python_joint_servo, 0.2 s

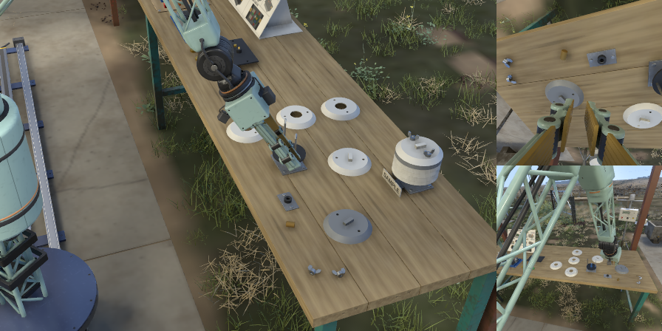R joints 69 39 115 -11 -9 2, 356 -814 185, 23 -51 -83, 87 49 -6, 21. Torso joints 170. Base. Camera -790 -1374 1201, 66 40 -63, 52 -85 1
arm.servo_j([1.202, 0.688, 2.015, -0.185, -0.159, 0.030])
arm.gripper.move(0.021)
torso.move(0.170)
base.move(0.000, 0.000, 0.000)

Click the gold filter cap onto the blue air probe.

arm.servo_j([1.236, 0.770, 2.102, -0.073, -0.466, -0.051])
